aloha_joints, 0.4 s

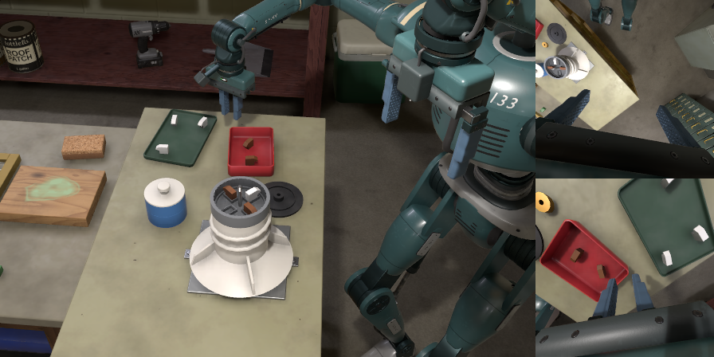R joints 94 90 -100 103 -91 84 -12, 367 -486 91, 0 0 -100, 43 -90 0, 25. L joints 152 9 -146 43 156 -115 17, 462 198 532, 0 0 -100, 0 100 0, 110. Torso joints 406. Base. Camera 924 592 1002, -38 -62 -68, -86 51 1
[2.660, 0.158, -2.551, 0.757, 2.717, -2.008, 0.296, 1.00, 1.644, 1.563, -1.747, 1.804, -1.592, 1.469, -0.207, 0.23, 0.406, 0.000, 0.000, 0.000]

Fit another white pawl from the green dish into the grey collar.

[2.659, 0.159, -2.549, 0.752, 2.714, -2.012, 0.296, 1.00, 1.750, 1.448, -1.943, 1.429, -1.518, 1.375, -0.570, 0.23, 0.405, 0.000, 0.000, 0.000]
